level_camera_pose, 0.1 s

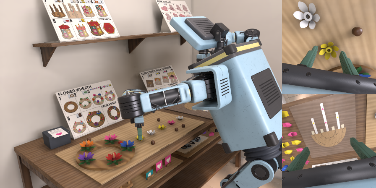R 429 315 1733, 0 100 0, -69 0 -72, 110. L -42 560 1234, 0 100 0, 7 0 -100, 59. Base. Camera 600, -2 26 97, 100 6 0
R607579683500600500431500428110 L489640558500600500507500400059 B500500500

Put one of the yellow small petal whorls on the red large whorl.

L489642559500600500507500400059
